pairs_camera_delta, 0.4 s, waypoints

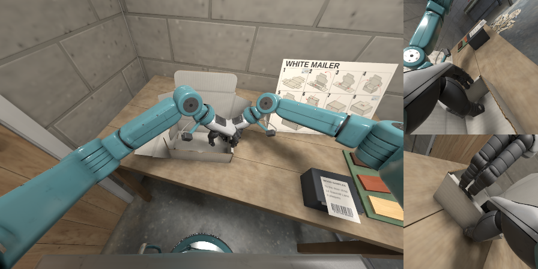R 119 20 626, 0 56 83, -100 1 -1, 3, tips 15 40 123, 18 58 125, 5 57 124. L 76 33 527, 5 58 82, -100 1 6, 53, tips 15 -13 125, 22 -84 125, 4 -79 125. Base. Head 0 52. Camera 521, 0 -62 -78

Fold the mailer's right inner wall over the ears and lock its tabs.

R: position x=+0 y=-1 z=+2 rotation rx=-0.1 ry=+0.0 rz=+0.1 grip=-3 thumb thumb_x=+5 thumb_y=+34 thumb_z=-19 index index_x=+2 index_y=-22 index_z=-10 middle middle_x=+0 middle_y=-13 middle_z=-7 | L: position x=-8 y=-2 z=-3 rotation rx=-0.6 ry=-3.2 rz=+2.4 grip=-2 thumb thumb_x=+0 thumb_y=+0 thumb_z=+0 index index_x=-2 index_y=+28 index_z=-5 middle middle_x=+1 middle_y=-26 middle_z=+1 | base forward=+0 left=+0 turn_left=+0.0 | head pan=+0.1 tilt=+0.0
